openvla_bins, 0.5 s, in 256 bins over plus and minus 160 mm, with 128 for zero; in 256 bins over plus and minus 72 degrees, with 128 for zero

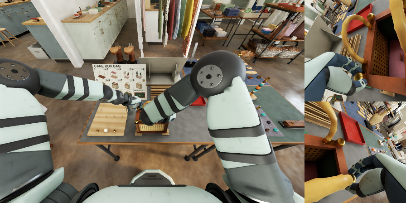R 88 111 598, 0 63 77, 79 -48 39, 16, tips 10 26 104, 20 54 105, 5 54 105, -8 35 48. L -93 44 655, 0 64 77, -67 57 -47, 15, tips 15 -27 104, 20 -53 105, 5 -56 105, -8 -34 49. Base. Head 0 50. Camera 681, 0 -64 -77

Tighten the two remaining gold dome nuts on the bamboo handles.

129 129 129 128 71 58 66 128 126 128 128 130 128 128 132 128 128 128 128 129 128 128 129 71 59 62 128 130 128 128 126 128 128 126 128 128 128 128 128 128 128 128 128
